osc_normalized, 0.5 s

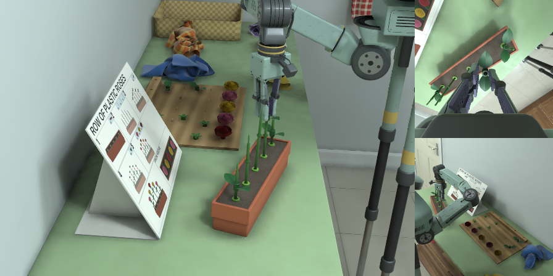R 532 325 205, 0 0 -100, -79 -61 0, 21. Base. Camera 603 1711 806, 5 -89 -44, -100 -7 3

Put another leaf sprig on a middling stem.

[0.001, 0.001, -0.094, 0.000, 0.000, 0.000, 0.74, 0.000, 0.000, 0.000]
